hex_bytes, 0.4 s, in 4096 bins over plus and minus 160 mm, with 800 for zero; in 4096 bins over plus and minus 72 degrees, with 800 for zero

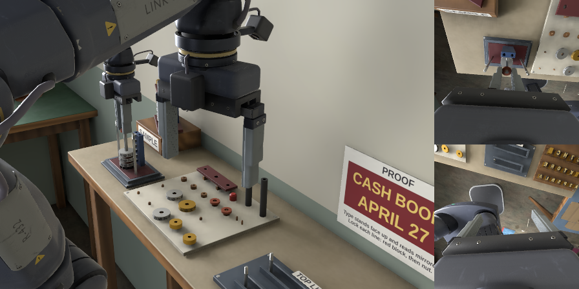R -10 267 555, 0 100 0, 78 0 -62, 110. L -215 455 1129, 0 100 1, 54 1 -84, 20. Camera 567, 0 41 91, 100 0 0

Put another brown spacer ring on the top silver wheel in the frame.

8008008008008008000008037FEA0A800800800FF9
